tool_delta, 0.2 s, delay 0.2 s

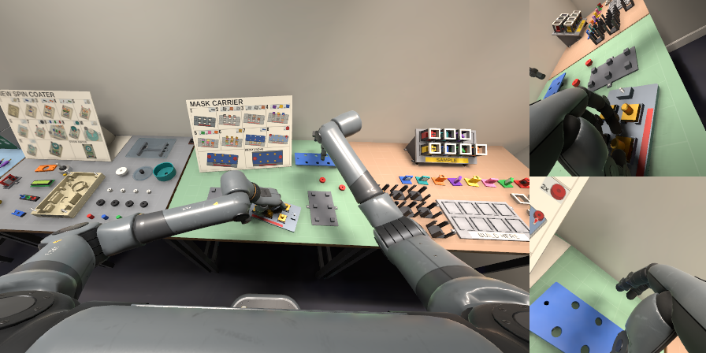R 245 527 579, 0 100 1, 4 -1 100, 96, tips 17 -13 122, 29 106 123, 6 107 124, -13 41 66. L 20 594 304, 0 100 0, -94 0 -33, 9, tips 17 -28 108, 26 -64 109, 6 -43 75, -13 -40 66. Base. Camera 617, 0 78 62, 100 0 0

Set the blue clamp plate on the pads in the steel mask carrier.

R499500520t500504502i499495501m500499500r500500500 L497509481500500499501t500499499i500500500m500500499r500500500 B500500500
